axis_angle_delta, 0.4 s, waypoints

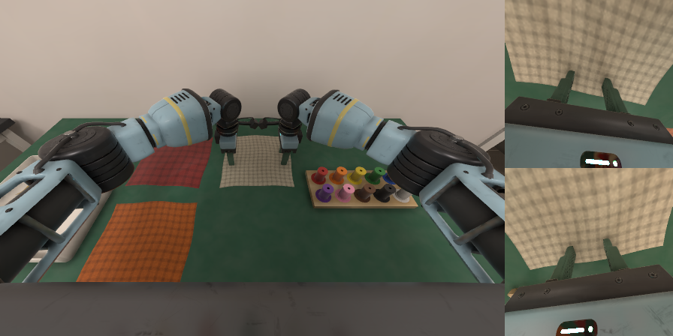R 621 -114 13, 0 0 -100, 100 2 0, 50. L 619 77 13, 0 0 -100, -100 -2 0, 50. Base. Head 0 52. Camera 197 0 480, 62 0 -79, 0 -100 0

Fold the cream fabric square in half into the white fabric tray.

right position: 0.0 0.0 -0.3
left position: 0.0 0.0 -0.4; rotation: 0.06 0.94 -0.35 0.1; gripper: 5.0
base: 0.0 0.0 0.0
